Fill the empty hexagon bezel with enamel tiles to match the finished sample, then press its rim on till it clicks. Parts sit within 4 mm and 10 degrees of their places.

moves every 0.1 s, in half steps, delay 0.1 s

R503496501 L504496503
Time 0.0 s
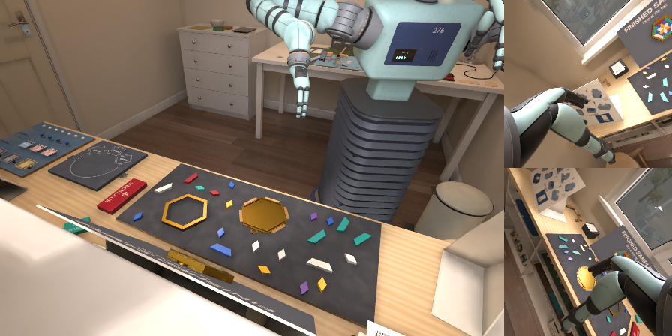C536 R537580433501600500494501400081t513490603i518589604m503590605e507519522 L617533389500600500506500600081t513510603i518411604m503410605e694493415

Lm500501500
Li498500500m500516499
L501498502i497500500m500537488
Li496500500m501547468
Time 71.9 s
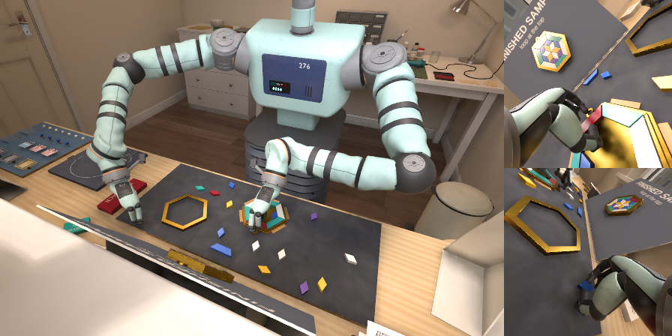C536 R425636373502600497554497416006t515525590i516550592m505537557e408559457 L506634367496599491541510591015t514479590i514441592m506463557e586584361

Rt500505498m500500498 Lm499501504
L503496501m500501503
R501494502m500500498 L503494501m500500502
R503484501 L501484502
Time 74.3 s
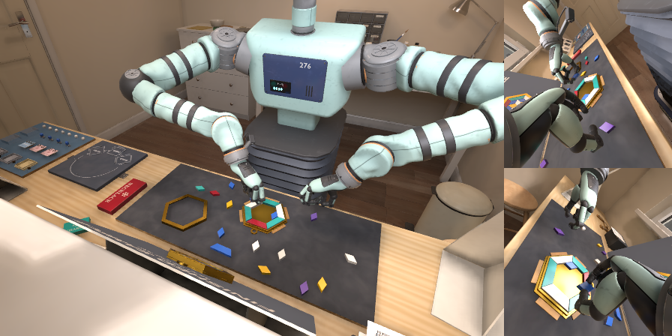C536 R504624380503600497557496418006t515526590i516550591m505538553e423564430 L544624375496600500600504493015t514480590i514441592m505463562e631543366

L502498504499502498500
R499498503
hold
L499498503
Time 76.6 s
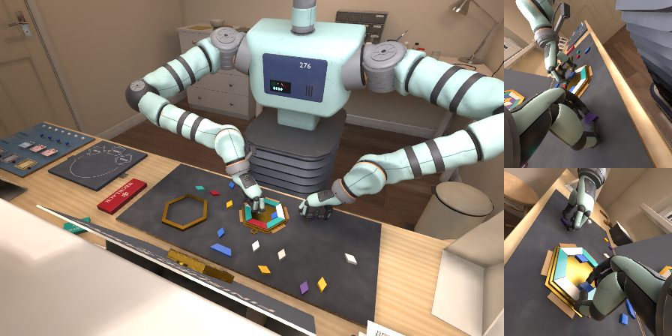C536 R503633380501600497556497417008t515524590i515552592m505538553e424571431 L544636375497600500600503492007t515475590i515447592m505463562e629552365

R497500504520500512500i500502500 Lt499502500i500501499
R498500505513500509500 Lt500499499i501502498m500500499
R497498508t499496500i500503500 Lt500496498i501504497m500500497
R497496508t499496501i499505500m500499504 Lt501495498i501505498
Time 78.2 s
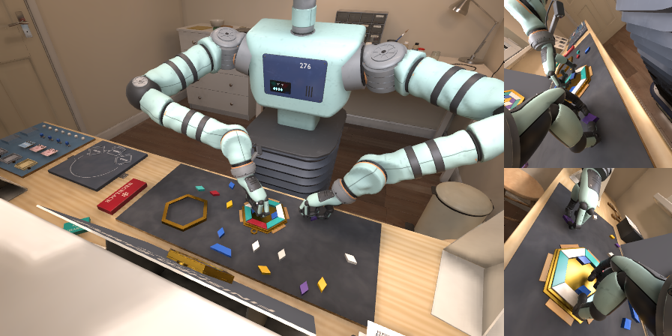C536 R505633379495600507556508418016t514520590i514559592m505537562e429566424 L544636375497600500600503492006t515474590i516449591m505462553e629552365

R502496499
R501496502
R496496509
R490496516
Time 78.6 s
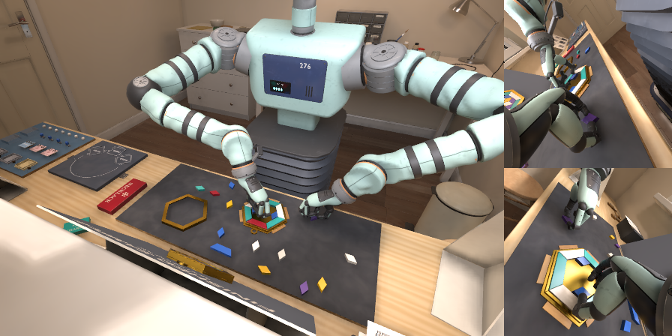C536 R505633380495600507556509418016t514520590i514559592m505537562e429566424 L544636375497600500600503492006t515474590i516449591m505462553e629552365

R489498517
R489500517
R490500512
R492498506
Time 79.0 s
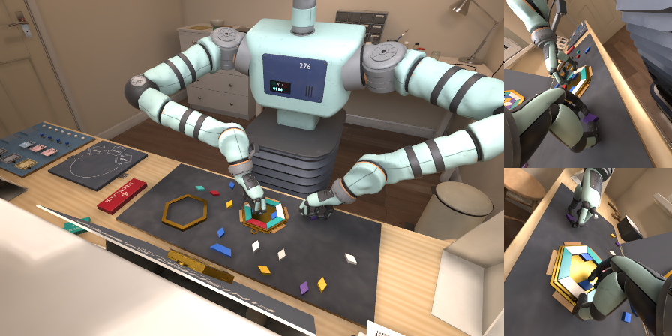C536 R503634383495600507556508417015t514520590i514559592m505537562e426566426 L544636375497600500600503492006t515474590i516449591m505462553e629552365

hold
hold
R500496500
R502494499i500499500
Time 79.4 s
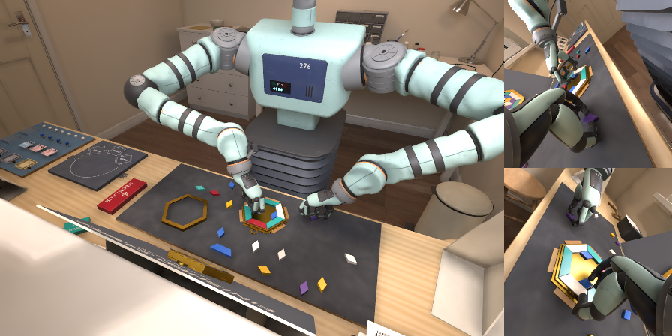C536 R502633383495600507556509418016t514520590i514559592m505537562e426566427 L544636375497600500600503492006t515474590i516449591m505462553e629552365

R502494499
Lt502494498m500500499
hold
hold
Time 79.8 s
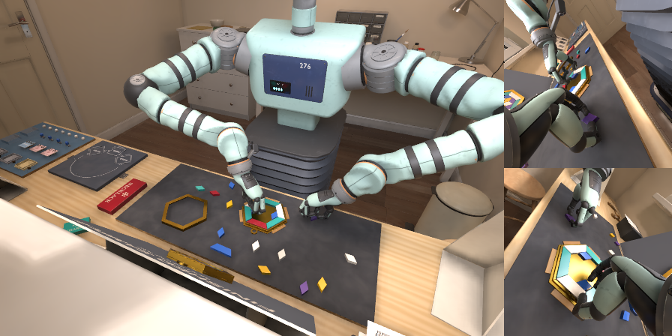C536 R503633382495600507556508418015t514520590i514558592m505537562e426566426 L544636375497600500600503492006t515474590i516449591m505462553e629552365

R499486503 L499484503
R500474504 L497472504500498500500
R495464512500494500500 L490466507500488500500
R488460520499486498500 L480466510500476500500
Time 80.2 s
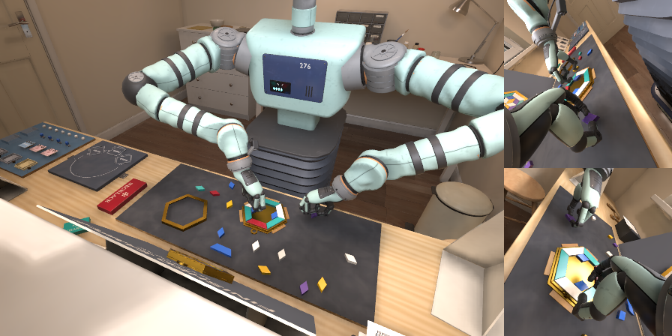C536 R502628383495600507558508419015t514520590i514558592m505537562e425562427 L543631375497600500600503496006t516474590i516449591m505462552e630551365

R481462532496476497500 L468472512500460500500e492534497
R474468542495468496500 L455478514500444500500
R468478548495464496500 L446482514498434501500
R468488552497462495500 L445486515498428501500
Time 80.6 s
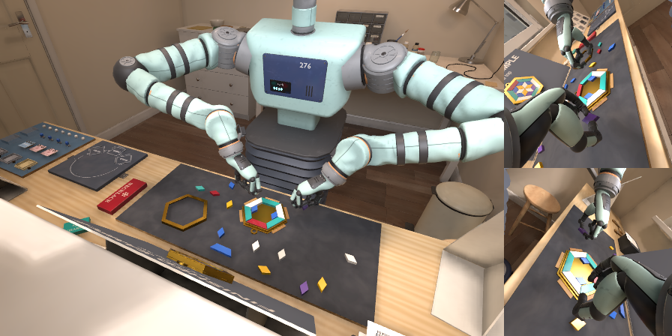C536 R497622391496600502574504433015t514520590i514558592m505537562e417555435 L534626378497600499594503535006t516474590i516449591m505462552e625562363

R467496555499460494500 L444488517498428501500
R466502553499460494500 L446490517498428501500e385586489
R470506547497464495500 L449492515497436499500
R476506541497468495500 L456492516497446499500
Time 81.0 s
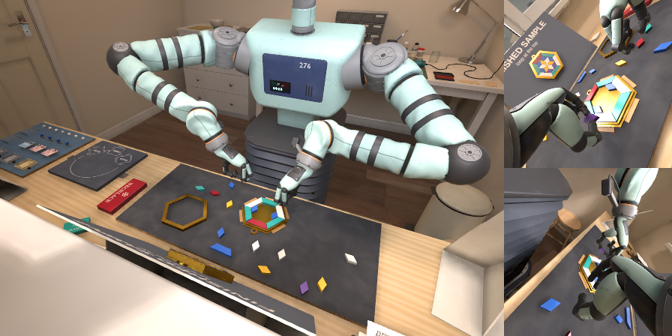C536 R490622402500600499591499458015t514520590i514558592m505537562e411548445 L522625380498600498562503578006t516474590i516449591m505462552e603581361

R482506531500476496500 L469492514497458499500
R490504521501484497500e496492509 L478494509497472499500
R496502513e500492500 L488496506497484499500
R499500507500496500500e500496500 L495498503500492500500
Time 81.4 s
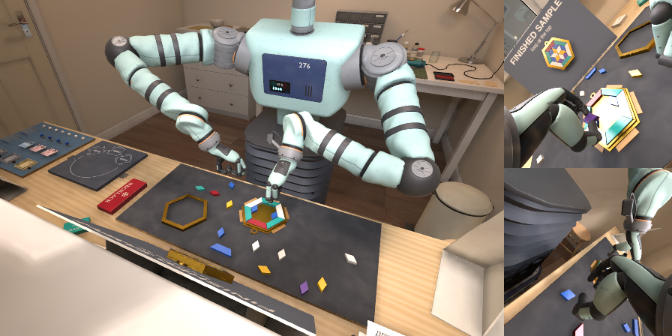C536 R486624407503600499595497470015t514520590i514558592m505537562e410546449 L517624382498600497542504591006t516474590i516449591m505462552e590589364

L499498503500496500500
R502498504
hold
hold
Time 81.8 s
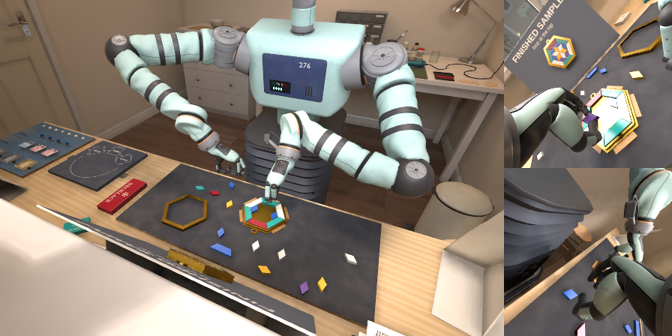C536 R486624407503600499596497471015t514520590i514558592m505537562e410546449 L516624382498600497541504591006t516474590i516449591m505462552e589589364

R503496501
hold
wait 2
L503496501
R505498502
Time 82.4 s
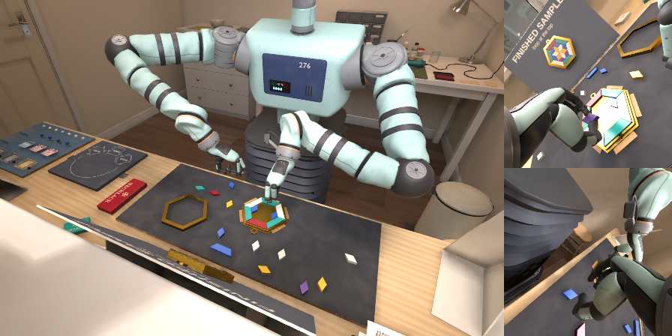C536 R486624407503600499596497471015t514520590i514558592m505537562e410546449 L517624382499600497541504591006t516474590i516449591m505462552e589589364

L503496501
hold
hold
R501514502 L501514502500502500500
R503532501 L501530502500506500500
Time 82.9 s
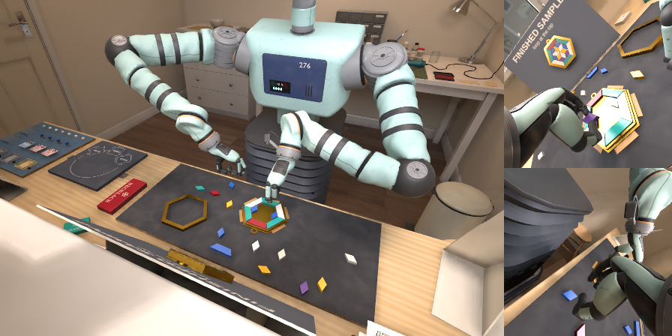C536 R487624407503600499596497471015t514520590i514558592m505537562e410547448 L517624382498600497541504591006t516474590i516449591m505462552e590590365

R503538501 L503532501
R503536501 L503528501
R501528502 L501520502
R502518504t500503500i500497500 L501510502
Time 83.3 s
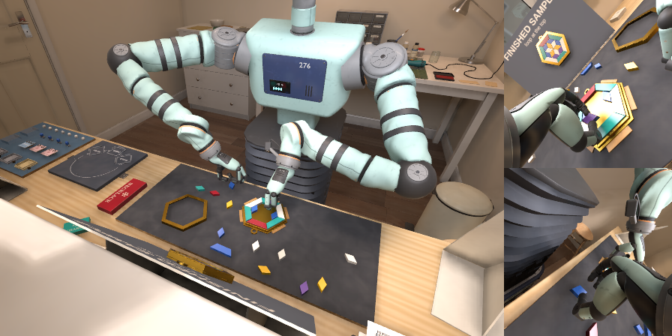C536 R487633407503600499596497471015t514520590i514558592m505537562e411553447 L517632382499600497543504590006t516474590i516449591m505462552e592592366

R501510502500500500500t501505500i501495500 L504506503
R503504501 Lt499496498i500504499
R503502501t500503500i500495500 L503500501t500499500i500502500
Rt500502500i500495500 Lt500501500i500499500e497492495
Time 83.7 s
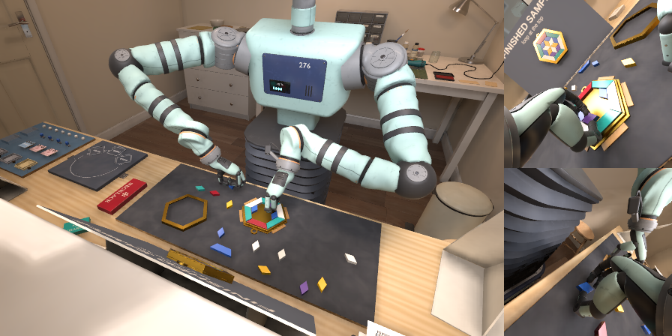C536 R487636407503600499596496471009t515524590i515554592m505537562e411554447 L517633382498600497543504590006t516474590i515449592m505462552e592592366

Rt500502500 Lt500502500
Rt500498500i500499500 Lt500503500i500498499
Rt500501499i501498498m500500499 Lt500503501i500498499
Rt500504498i501495497m500500497 Lt500503501
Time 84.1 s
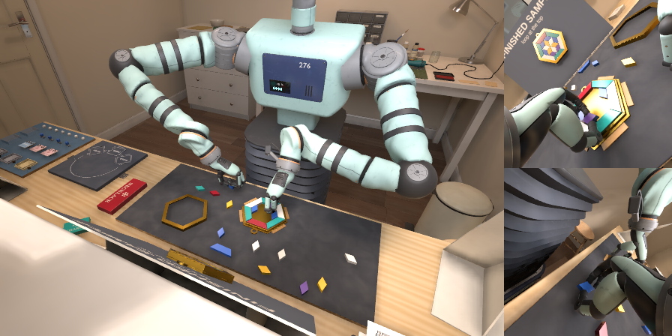C536 R487636407503600499596496471008t515524591i515551592m505537562e411554447 L517633382499600497543503590008t516476589i515447592m505462552e592591366

Lt500503502i500499500
Rt501506498i501494498m500500497 L501498502
Rm500500497 Lt500503501
L501498502502500499500t500503501
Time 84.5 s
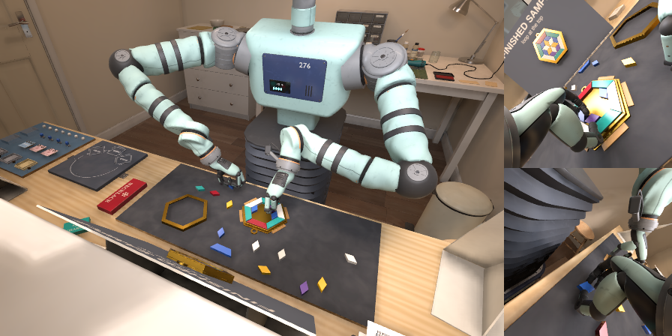C536 R487636407503600499596496471006t515525590i515550591m505537559e411554447 L517633382499600497543503590010t516477590i515446591m505462552e592591365

Rm500500497 L504500503511500495500
L505500504520500490500t500503502
L505500506516500492500
Rm500500498 L505498506t499506502i500496500m500500502
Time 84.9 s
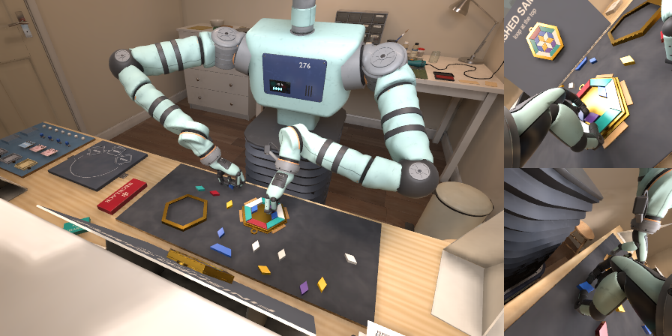C536 R487636407503600499596496471006t515525590i515550591m505537556e411554447 L518634383503600507543493590012t516478590i515446591m505462552e592589364

L505496506t498506501i499496500m500501505
Lt498505501
Rm500501498 Lt498503501m500500505
Lm500500505
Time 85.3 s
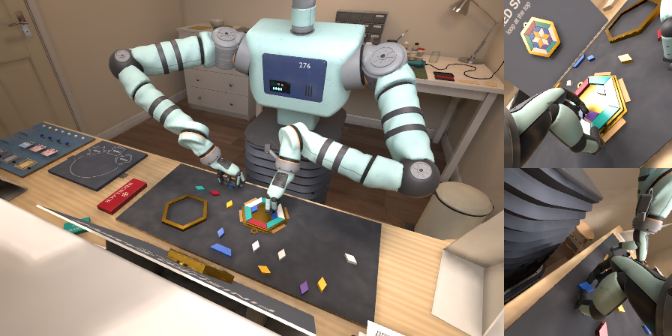C536 R487636407503600499596496471006t515525590i515550591m506537554e411554447 L518633383504600508543491590018t514483591i514442591m505463557e592589365

Lt499500500m500500505
hold
R503494501 L503496501t499499500
R501484502 L503486501
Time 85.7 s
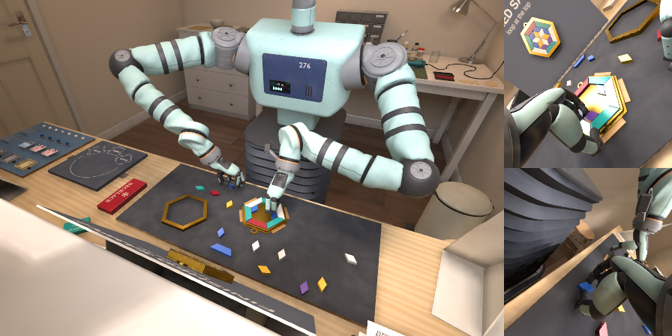C536 R487636407503600499596496471006t515525590i515550591m505538553e411554447 L518633383504600508543491590018t513484591i514442591m505463562e592589364

R503472501500498500500 L501474497t500497499
R509466491500496500500 L506462481498490501500t501497499
R515466477500492500500 L510458459496478502500
R524472459500486500500 L516460431496464502500
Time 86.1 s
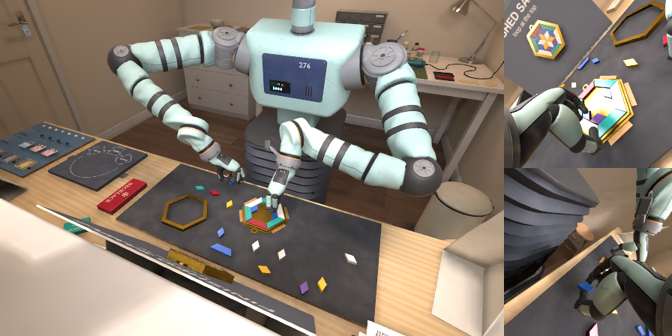C536 R488630406504600499596496473006t515525590i515550591m505538553e412550445 L519627380503600507538492592016t513481590i514442591m505463562e593585362

R531478446500482500500 L523466408494452501500
R536484439500480500500 L524476393494444501500
R539486435498478501500 L526484388493440499500
R538488434498476501500 L526492384490438498500
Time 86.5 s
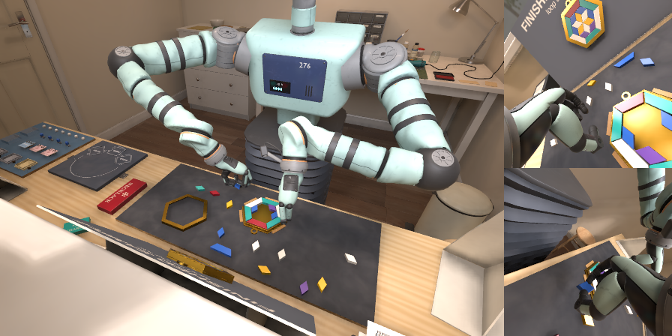C536 R494626393504600500599497488006t515525590i515550591m505538553e419552432 L523622358500600504501496600015t514480590i514442591m505463562e595577359

R538488434500478500500 L525500386490440498500
R535490442499480498500 L523506396493446499500
R529492451497482499500 L520508411493452499500
R522492464498488501500 L515506436495464498500
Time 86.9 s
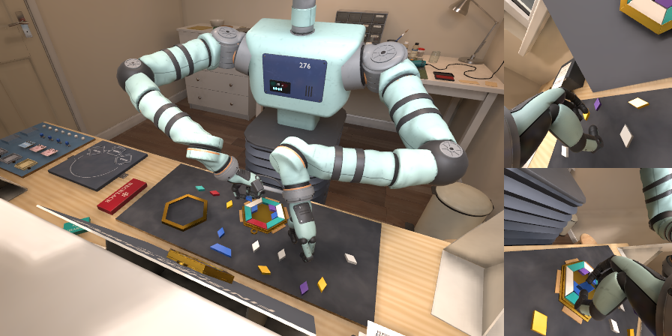C536 R502625379504600501600496505006t515525590i515550591m505538553e429557421 L529623334500600499458501591015t514480590i514442591m505463562e593574357

R515494477498492501500 L510504459495476498500
R509494487e517500485 L506500477495486498500
R504496495498498501500 L503498489497494499500
R502496499 L501498497
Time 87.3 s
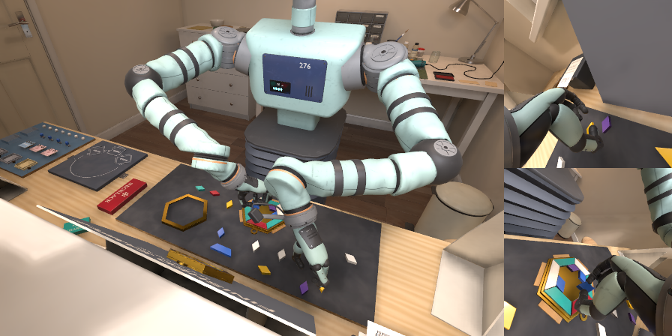C536 R505624373504600501599496511006t515525590i516550591m505538553e433557417 L531624325502600497443504582015t514480590i514442591m505463562e590573357

R500498500 L500498500
hold
L501496502500498500500
hold
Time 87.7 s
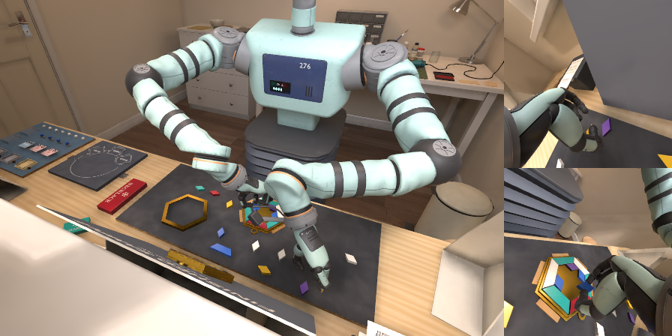C536 R505624373503600500599497511006t515525590i516550591m505538553e433557417 L531624324502600497443504582015t514480590i514442591m505463562e590573357

hold
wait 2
R499496503 L500496504
hold
L499496503
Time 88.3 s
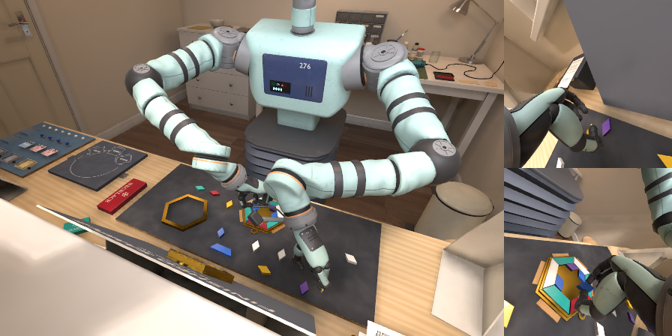C536 R505624373503600500599497511006t515525590i516550591m505538553e433557417 L531624324502600497443504582015t514480590i514442591m505463562e590573357

hold
hold
R499514503 L501514502
R499530503500502500500 L499532503
R501532502 L499538503
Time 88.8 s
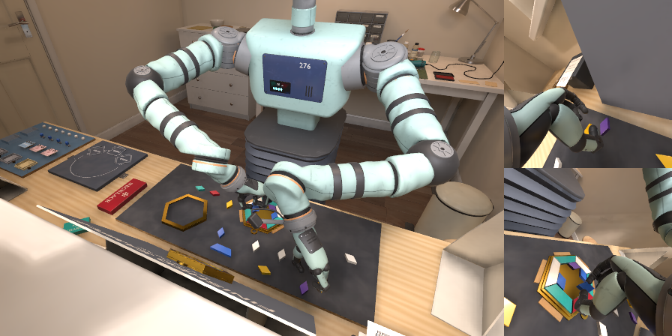C536 R505627373503600500599497510006t515525590i516550591m505538553e434559418 L531628324502600497442504582015t514480590i514442591m505463562e589576357

R501528502500502500500 L499534503
R502520504 L502526504
R500512504 L502518504t500498500i500503500
R499506503 L500510504t501493500i501505500
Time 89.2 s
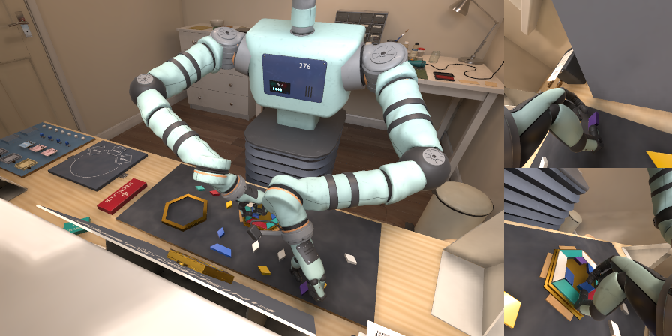C536 R505633373503600501600496509006t515525590i516550591m505538553e434563418 L531635324502600497443504582014t514480590i514442591m505463562e589579359

R500502500t501504498i501496498 L501504502t501491500
Rt500501499i500498499 L501500502t501497500i501505500
Rt500499500i500501500 Li500505500
Ri500501500 Lt500504499i500501499
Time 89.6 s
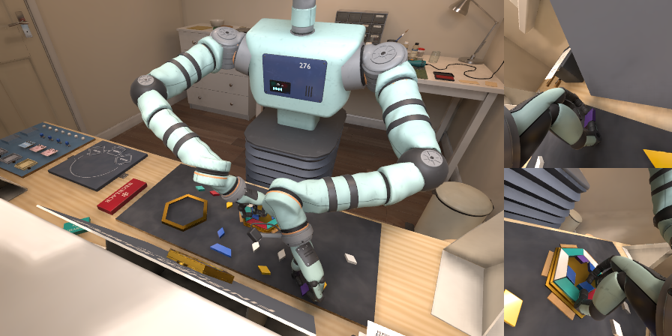C536 R505633373503600501600497509007t516525590i515551592m505538553e435564418 L531636324502600497442504582006t515474591i515447592m505463562e589580359

Rt499497501i500502500 Lt500500499i500502499m500500498
Rt499497501i500502500 Lt500496498i501503498m500500497
Rt499496501 Lt500494498i501506498
Li501506498m500500497
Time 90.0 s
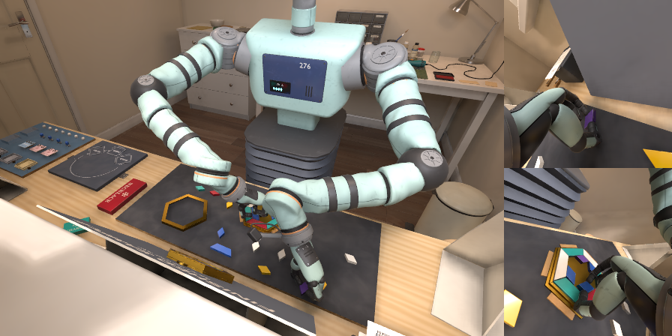C536 R505633373503600501600497509010t515523590i515554592m505538553e435564418 L531636324502600497443504582006t515474589i515449591m505463560e589580359

hold
Rt500497501 Lt501495499i501506498m500500497
R499498503499500503500 Lt501494498
R499500503497500513500 Lm500500497
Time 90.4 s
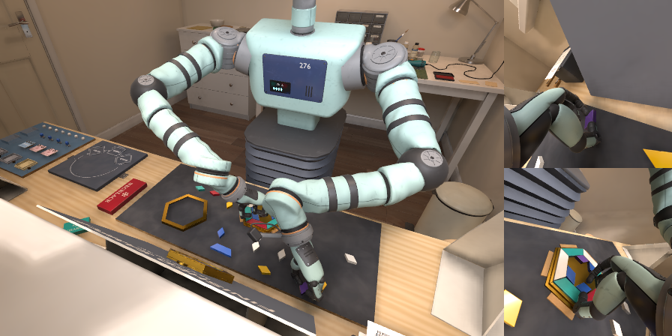C536 R505633373502600500600498509013t515521590i515554592m505538553e435563418 L531636324502600497443504582006t515475590i515449591m505463557e589580359

R498500501497500521500
R496500500499500516500
R494498501t499496501i499505500m500500502 Lm500499498
R494496501t499496501m500499505
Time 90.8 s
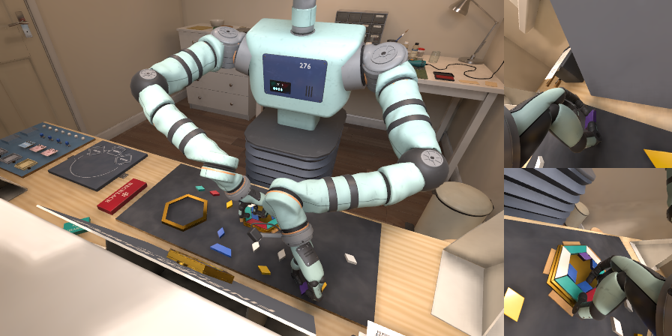C536 R504634373492600499599508509014t514520590i515555592m505538553e437559415 L531636324502600497443504582006t515475590i516449592m505463554e589580359

R496496502t499496501m500498506
Rm500499506
Rm500500505
hold
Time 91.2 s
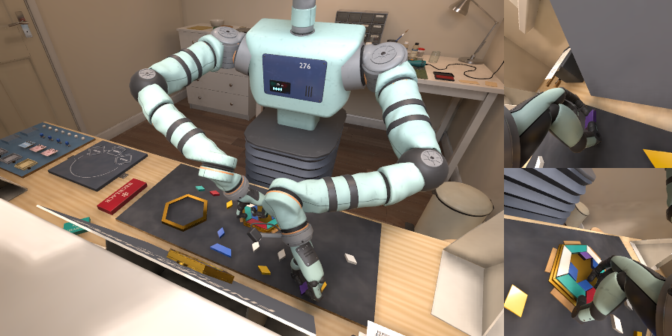C536 R503633373492600499599508509019t514517591i514559592m505536560e436559415 L531636324502600497443504582006t515475590i516449592m505462553e589580359

hold
R501486502t500500499e503486496 L501484502
R498472501500502500500t500501499m500500501e499478498 L501472502
R491462496500510500500t501503500 L501466502
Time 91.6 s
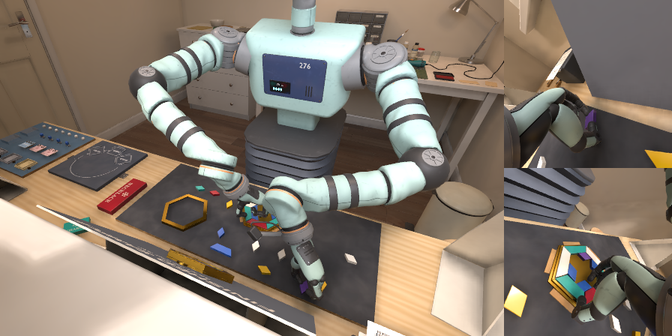C536 R503631373492600499599508509019t513517590i514559592m505536562e436556415 L531633324502600497443504582006t515475590i515449592m505462553e589578359

R482460491501520497500 L499466503
R469462482499532494500 L499474503
R456468475499544494500 L499482503
R450480472498552492500t500501500
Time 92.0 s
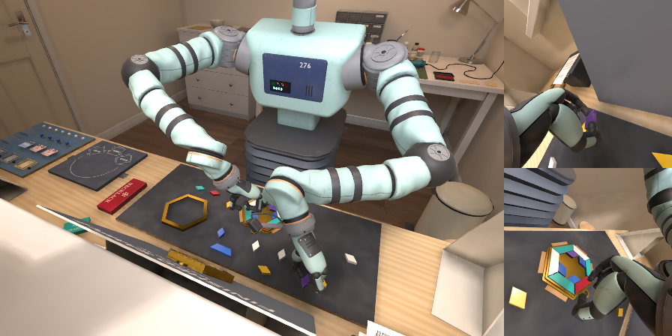C536 R496623369495600501599505484016t514519591i514559592m505536563e430550419 L531628324502600497443504582006t515475590i515449592m505462553e590576358

R449492470498554492500 L500492504500502500500
R452500473496550493500e479486520 L497494520500508500500
R458502479495544494500e485486514 L490494539500518500500
R469502484497532495500e491492509 L482494561500528500500
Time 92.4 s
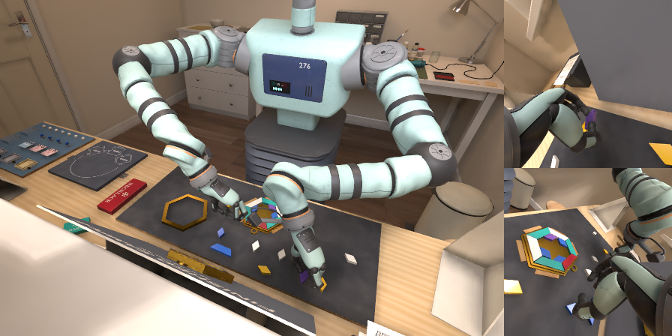C536 R486623362501600499586499448015t514520591i514559592m505536563e425547425 L529627328502600497449504586006t515475590i515449592m505462553e591576358

R481502489498520496500e499496503 L476492580500538500500
R488502495497512499500 L471492593500544500500
R495498498498508501500 L468490600502548499500
R498498501 L469492601502548499500
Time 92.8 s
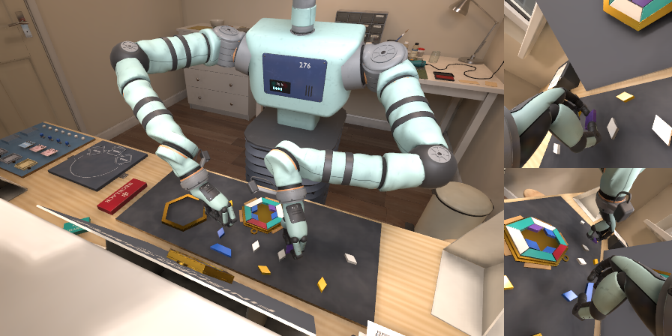C536 R483624360503600498579497439015t514520591i514559592m505536563e424545425 L523626348501600496479504598006t515475590i515449592m505462553e591578359

L468492604502548499500
L468492604502548499500
L469492601501548502500
L471492593501544502500i501507497
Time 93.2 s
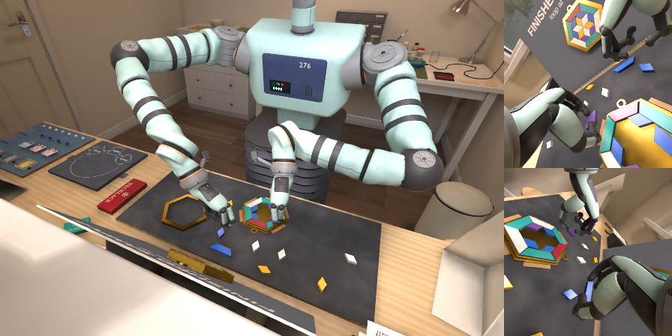C536 R483624360503600498579497439015t514520591i514559592m505536563e424545425 L516625370499600496516504599006t515474590i515449592m505462553e586582360

L476494580502538499500
L481494559502528499500
L487494540502520499500
L495496525500512500500
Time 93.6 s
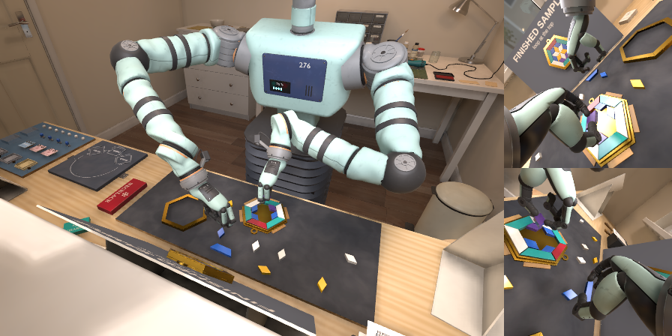C536 R483624360503600498579497439015t514520591i514559592m505536563e424545425 L511624383499600496538504592006t515475590i515450592m505462553e580584362

L498496514501506502500
hold
hold
hold
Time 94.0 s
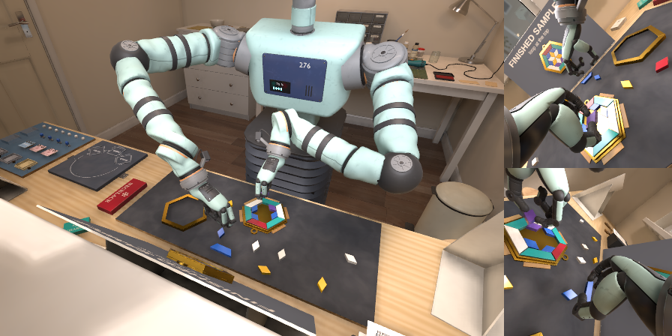C536 R483624360503600498579497439015t514520591i514559592m505536563e424545425 L510624385498600497541503591006t515475590i515450592m505462553e580585362

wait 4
R501514502 L501514502
R501532502 L501530502
R504538503 L501530502499502498500
R504536503 L501526502
